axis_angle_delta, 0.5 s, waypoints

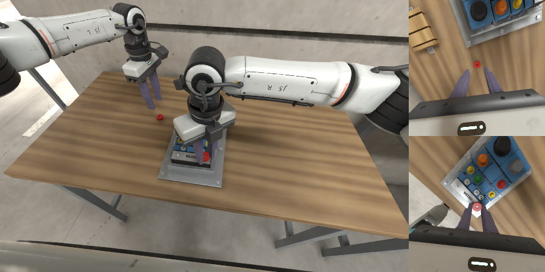R 392 28 87, 0 0 -100, 59 -81 0, 26. L 608 236 90, 0 -1 -100, -97 23 0, 43. Base. Head 5 52. Camera 145 7 491, 62 6 -78, 10 -100 0

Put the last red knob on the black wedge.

right position: 0.0 0.5 0.0; rotation: 0.00 -0.01 -1.00 63.0; gripper: 1.8
left position: 0.0 0.0 0.0
base: 0.0 0.0 0.0
